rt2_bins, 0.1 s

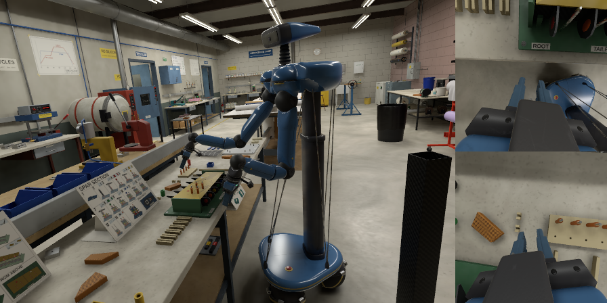R 726 -250 885, 47 -1 -88, -1 -100 1, 25. L 424 351 859, 31 -14 -94, -43 -90 0, 26. Base. Camera 401 1585 1434, 0 -97 -25, -100 3 -9

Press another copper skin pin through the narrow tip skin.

0 134 113 125 128 129 127 188 128 128 128 128 128 128 184 128 128 128
